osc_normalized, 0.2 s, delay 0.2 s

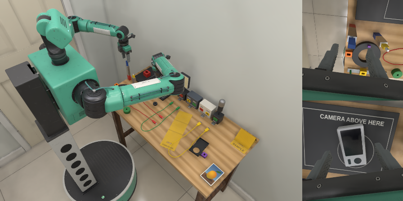R 671 -14 95, 22 7 -97, 32 -95 0, 84. L 537 231 205, 0 0 -100, -5 -100 0, 55. Base. Camera -130 -926 1158, 41 55 -73, 77 -64 -4

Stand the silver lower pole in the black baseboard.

[-0.003, 0.002, -0.062, -0.001, 0.000, -0.039, -0.53, 0.006, 0.005, -0.082, 0.000, 0.000, 0.000, 0.01, 0.000, 0.000, 0.000]
